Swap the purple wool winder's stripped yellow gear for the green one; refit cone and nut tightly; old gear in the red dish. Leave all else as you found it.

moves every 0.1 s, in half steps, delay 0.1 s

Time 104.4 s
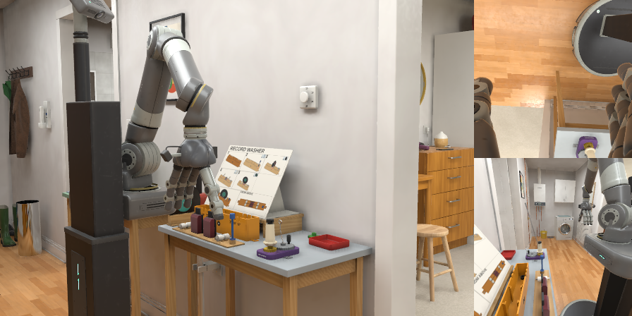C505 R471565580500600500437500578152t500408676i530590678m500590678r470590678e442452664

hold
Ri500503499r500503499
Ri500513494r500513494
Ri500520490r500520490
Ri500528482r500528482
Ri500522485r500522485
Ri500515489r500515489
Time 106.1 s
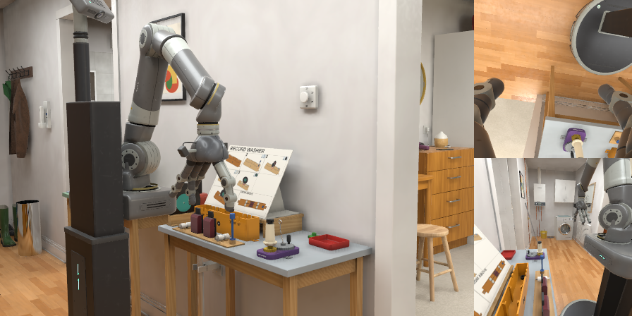C505 R480564597500600499428500570122t500424676i530621660m500570678r470621660e435449671

R547502589502480501500t500507500m500487500
R547502589500482500500t500508500m500487500
R547502589500482500500t500509500m500488500
R546504591502482501500t500509500m500488500
R549506589502482501500t500509500m500488500
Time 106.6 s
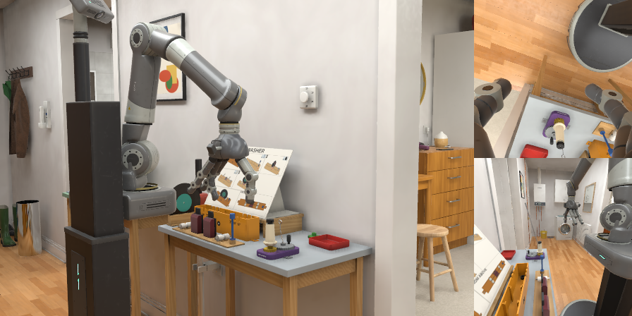C505 R493564622500600499417500555094t500434676i530621660m500552678r470621660e427447677

R549508589502480501500t500509500m500488500
R549508589502480499500t500510500m500488500
R547510589502482499500t500510500m500488500
R547510589501482498500t500510500m500489500
R547512587501480498500t500511500m500495500
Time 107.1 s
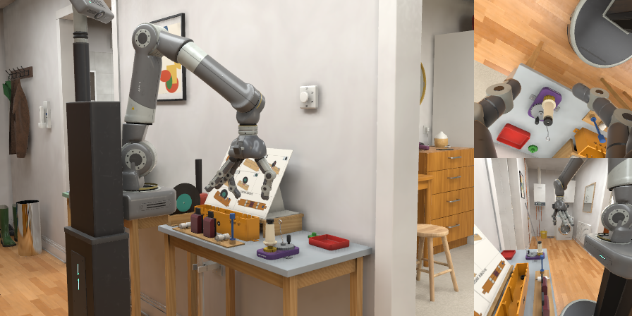C505 R507567647500600500408500539064t500447676i530621660m500534678r470621660e429447680

R547514587502480501500t500512500m500496500
R547518587502482501500t500512500
R546522586501482498500t500512500
R543526581501482498500t500512500
R537530573502482499500t500507498i500502498m500489497r500502498
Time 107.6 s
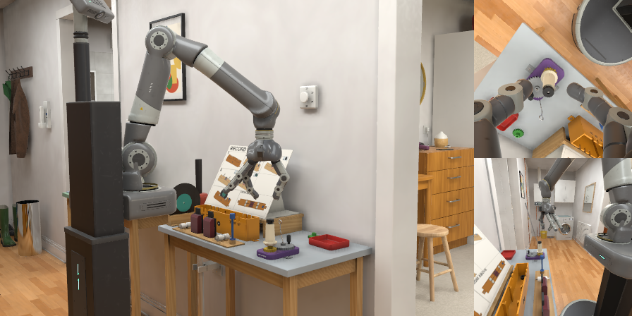C505 R520572671499600499402500522043t500462676i530621660m500529678r470621660e437448685

R531534557502486499500t500504499i500504497m500499500r500504497
R522536540501490498500t500506499i500503497m500494499r500503497
R512530524501492498500t500512497i500499500m500486496r500499500
R505520510t500501501i500502498m500504501r500502498e514504496
R502510501501498498500
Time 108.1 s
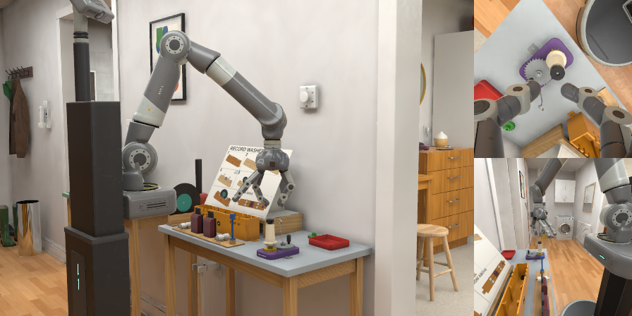C505 R527581684500600500401500511020t500474674i530621660m500517675r470621660e448452690

R499504498
hold
hold
R500502500
R498510499
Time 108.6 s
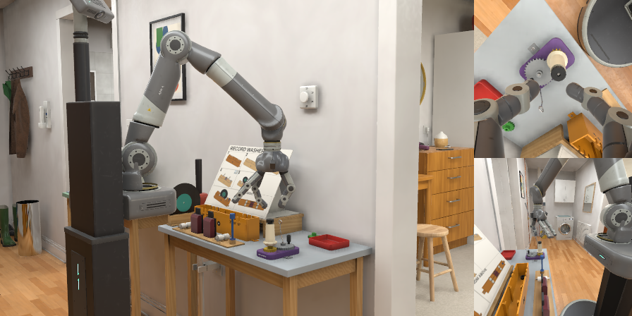C505 R527581683500600500401500510034t500470676i530624657m500528678r470624657e448452689

R494518500
R489530501
R489540501
R493542502
R496536501
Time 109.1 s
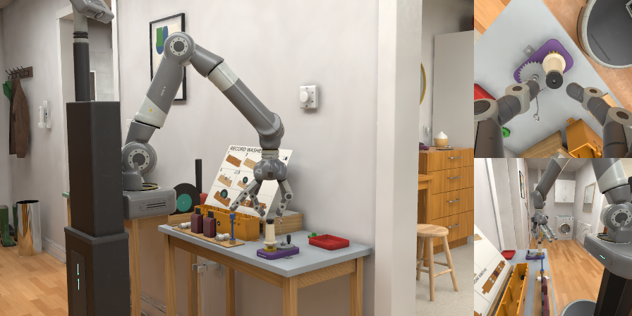C505 R525589684500600500401500510034t500470676i530624657m500528678r470624657e451453689

R498526499
R498518499
R500510500
R500502500
hold
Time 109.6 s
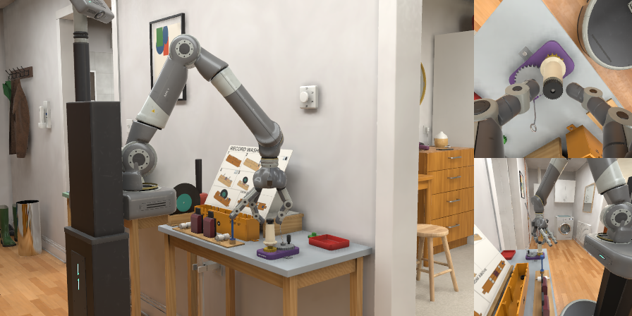C505 R524595684500600500401500510034t500470676i530624657m500528678r470624657e455455690

hold
Rt500504500m500496500
Rt500505500
Rt500505500m500495500
Rt500505500m500495500
Rt500505500m500496500
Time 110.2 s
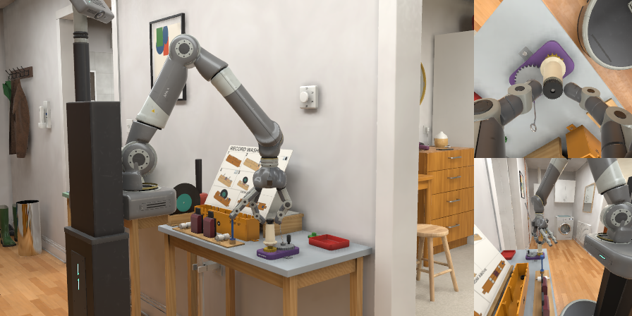C505 R524595684500600500401500510027t500474676i530624657m500524678r470624657e455455690

Rt500505500m500495500
Rt500501500m500495500
Rt500504498i500499501m500494498r500499501
Rt500512495i500494505m500482492r500494505
Rt500520492i500493506m500472487r500493506
R500500500500496500500t500521491i500492506m500470486r500492506
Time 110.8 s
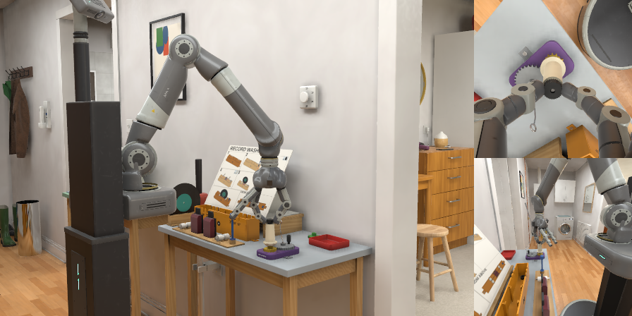C505 R524595684500600500401500510018t500478676i530621660m500519678r470621660e455455690

R500498500500484500500t500521491i500492506r500492506
R500498500500470500500i500492506r500492506
R500498500500456500500i500492505r500492505
R500498500500444500500i500492505m500470486r500492505
R500498500500432500500i500492505r500492505
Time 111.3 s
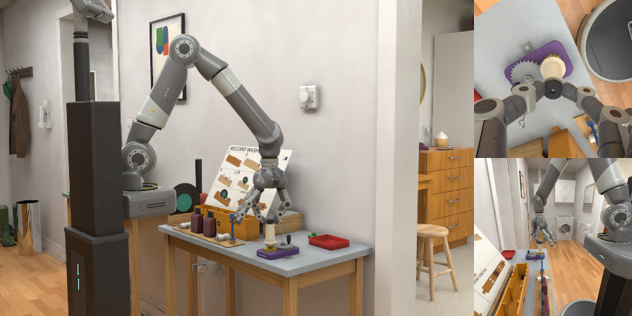C505 R524595684500600500401500483017t500478675i530609669m500519677r470609669e455455689

R500498500500420500500i500492505r500492505
R500498500502410501500i500492505r500492505
R501498498502402501500e499500475
R501498498500398500500
R500498500500398500500
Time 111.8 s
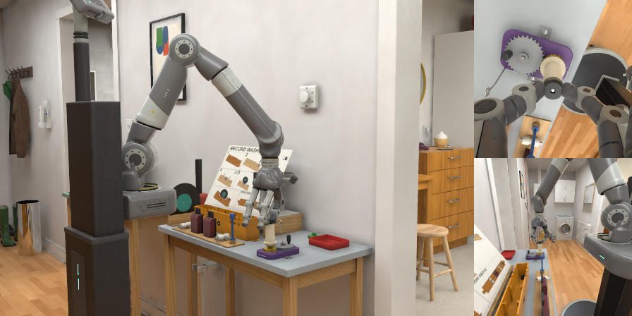C505 R524595683499600500448500415017t500479675i530599675m500519677r470599675e456455684

R500498500500400500500
R500498500502400499500
R500498500502398499500e500500473
R502498501500398500500
R502498501500400500500
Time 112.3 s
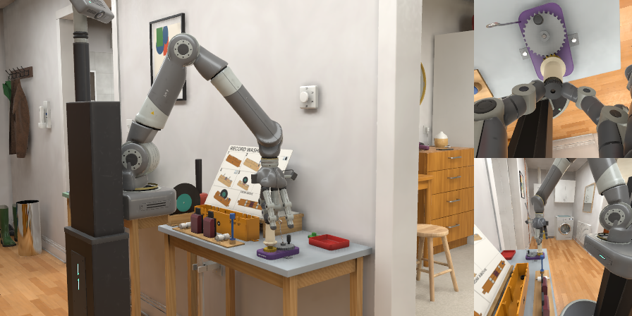C505 R524595683500600500543500410017t500479675i530598675m500519677r470598675e455455679

R500498500500400500500
R500498500500398500500
R502498501502396501500
R502498501502394501500e500504471
R500498500500394500500
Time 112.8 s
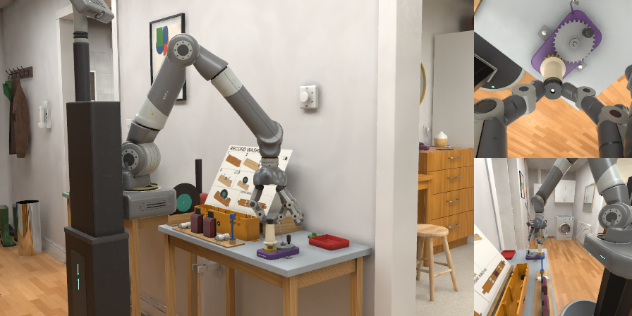C505 R524595683500600500599500487017t500479675i530598675m500519677r470598675e456455674

R499498502500394500500
R499498502500394500500
R499498502500392500500e503506470
R499498502500394500500
R499498502499394502500
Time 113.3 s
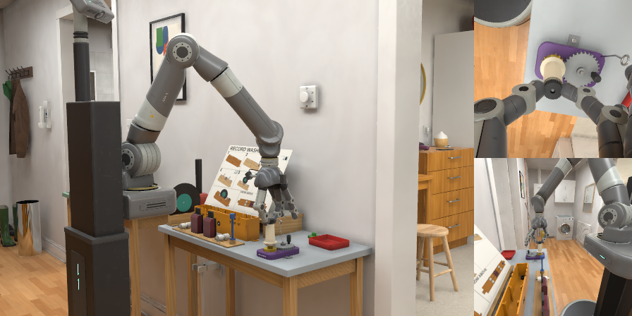C505 R524595683500600500561500579017t500479675i530598675m500519677r470598675e456456666

R499498502499394502500
R499498502500394500500
R498498499500394500500e499510466
R498498499500394500500
R498498499500394500500
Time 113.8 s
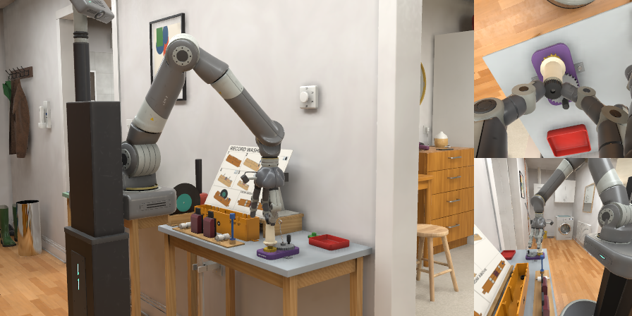C505 R524595684500600500462500593017t500479675i530598675m500519677r470598675e456459658

R498498499500420500500
R500498500500464500500
R500498500500492500500
hold
hold
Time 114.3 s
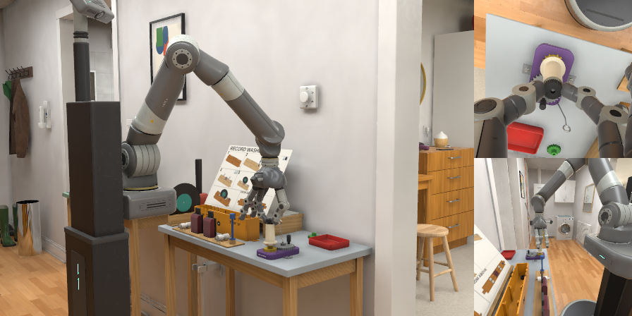C505 R524595684500600500424500565017t500479675i530598675m500519677r470598675e456461653

hold
hold
R498496499
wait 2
R498496499500504500500t500515494m500477490
R498496499500510500500t500505498m500492497
R498496499500528500500t500499500m500501500
R498496499500552500500t500498500m500502500
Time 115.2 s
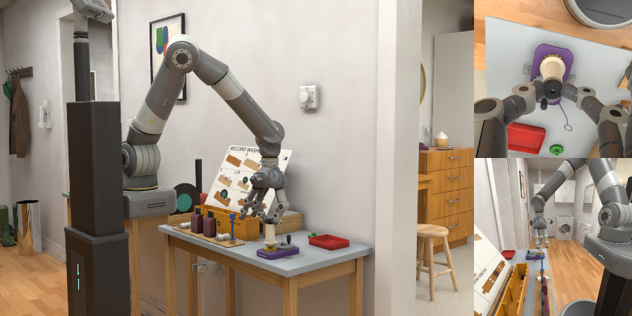C505 R524595684500600500427500568018t500478675i530598675m500519678r470598675e456460653

R500498500500578500500t500497500m500503500
R500500500500598500500e498492527
R499500502500604500500
R500500500500606500500t500499500i500509495m500501500r500509495
R500498500500606500500t500499500i500515491m500502500r500515491
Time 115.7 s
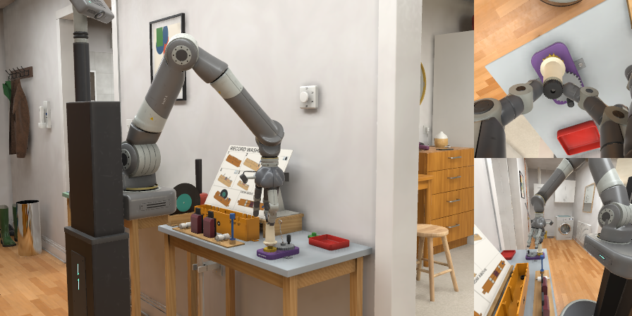C505 R524594684500600501495499600025t500475676i530598675m500523678r470598675e456458660

R500500500499606502500t500499500i500515490r500515490
R500500500499606502500t500499500i500513491r500513491e501496523
R500500500500606500500t500499500i500513490r500513490
R501500498500606500500i500510492r500510492
R500498500500606500500r500506494
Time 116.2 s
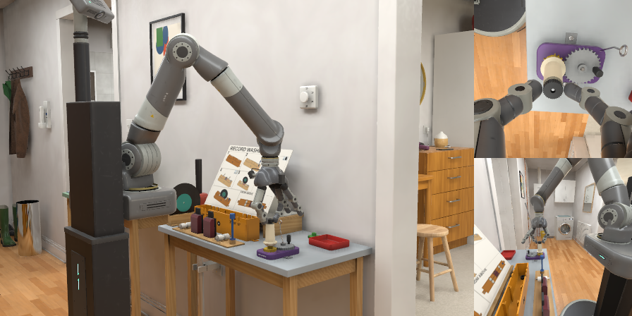C505 R524594683499600500584500554028t500474676i530618663m500525678r470618663e455456668

R500498500498604499500i500503497r500503497
R498500499498602499500e499498516
R500500500500602500500
R500500500500602500500
R499500502500600500500
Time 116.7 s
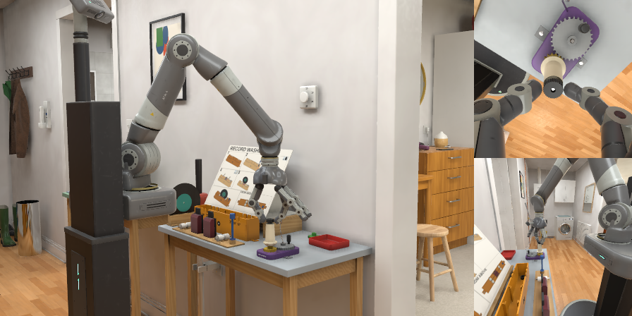C505 R524594683500600500590500457028t500473676i530624657m500525678r470625657e455455674

R499500502500600500500
R501500498500602500500
R500500500500602500500
R499500502498600499500
R498500499498600499500e498498514
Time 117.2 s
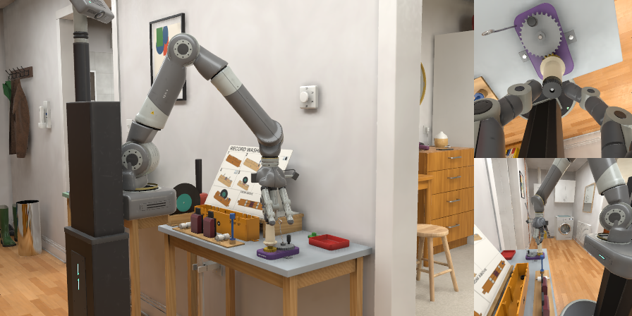C505 R524594683499600501513501401028t500473676i530624657m500525678r470625657e455455680

R498500499500600500500
R500500500500600500500
R499500502500602500500
R499500502500602500500
R500500500500600500500
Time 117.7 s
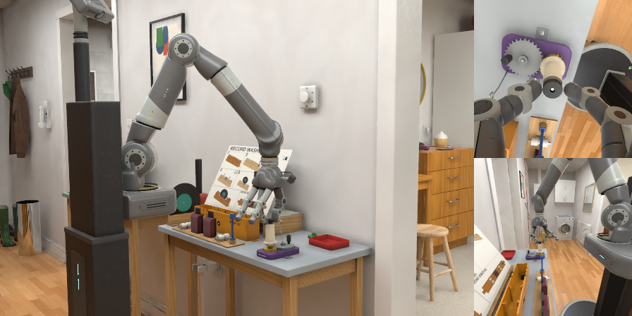C505 R524594684500600500424500435028t500473676i530624657m500525678r470625657e455454685

R500500500499600502500
R500500500499588502500e500502513
R500500500498548499500
hold
R500500500500500500500
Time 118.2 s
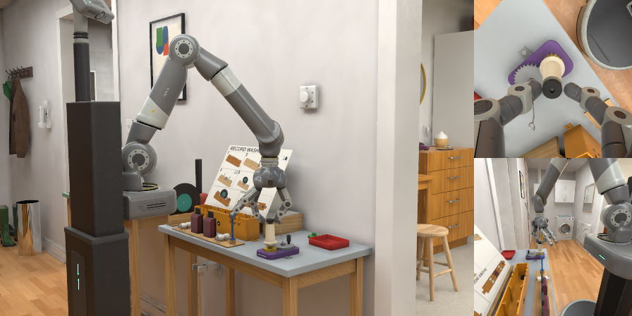C505 R524594683500600500400500510028t500473676i530624657m500525678r470625657e455455689

hold
Rt500505500m500495500
R500498500500498500500
R500498500500496500500
R500500500t500499500m500495500
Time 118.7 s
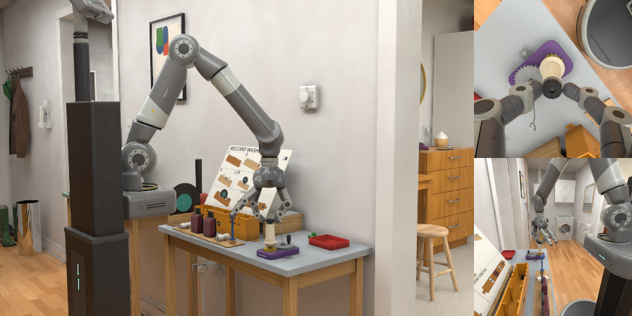C505 R524594683500600500400500509023t500475676i530624657m500522678r470625657e455455689

R499500502500490500500t500503499m500497499
R499500502500468500500t500507498i500495504m500491497r500495504
R500500500500444500500t500511496i500493506m500486494r500493506
R501500498500420500500t500511496i500492506m500485494r500493506
R501500498500404500500t500511496i500492506m500485494r500492506
